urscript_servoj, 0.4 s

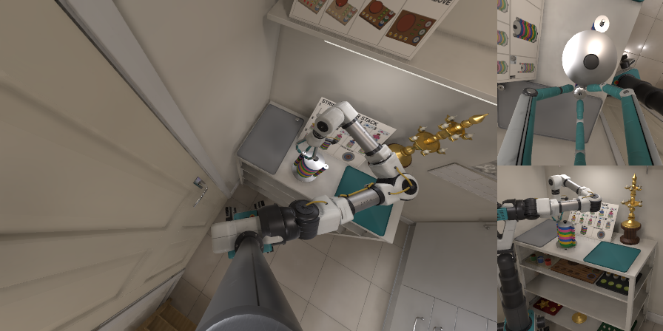R joints 52 85 -38 119 -86 104 88, 354 -375 198, 0 0 -100, -56 83 1, 31, tips 0 -22 199, 19 11 199, -19 11 200. Torso joints 389. Base. Camera 44 -20 1027, 33 -5 -94, -17 -99 -1
servoj([0.9133, 1.4922, -0.6548, 2.0763, -1.4978, 1.8084, 1.5425])
rq_move(210)
set_thumb([0.000, -0.022, 0.199])
set_index([0.019, 0.011, 0.199])
set_middle([-0.019, 0.011, 0.200])
set_torso([0.389])
set_base([0.000, 0.000, 0.0000])

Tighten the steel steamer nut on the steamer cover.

servoj([0.8990, 1.4929, -0.6394, 2.0805, -1.4994, 1.8091, 0.5522])
set_thumb([0.000, -0.021, 0.199])
set_index([0.018, 0.011, 0.199])
set_base([0.000, 0.000, 0.0001])
